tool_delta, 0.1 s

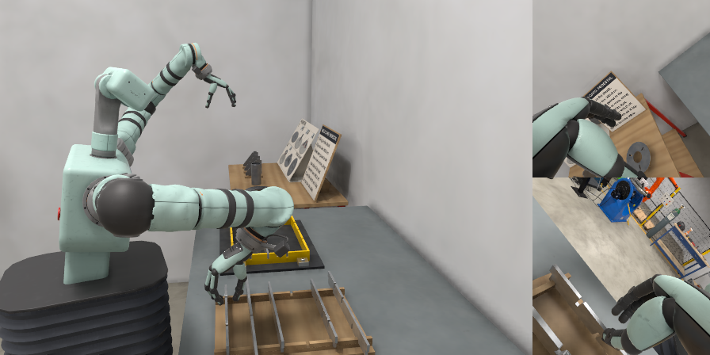R -84 451 720, 0 100 0, -97 0 -23, 18, tips 13 24 104, 17 55 105, 3 55 105. L -169 137 1492, 0 100 0, -93 0 -37, 81, tips 13 10 103, 18 -89 104, 3 -90 105. Base. Camera 529, 0 27 96, 100 2 0

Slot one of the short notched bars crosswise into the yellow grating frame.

R512505514499500506500t500500500i500500500m500500500 L500500500500500500500 B500500500
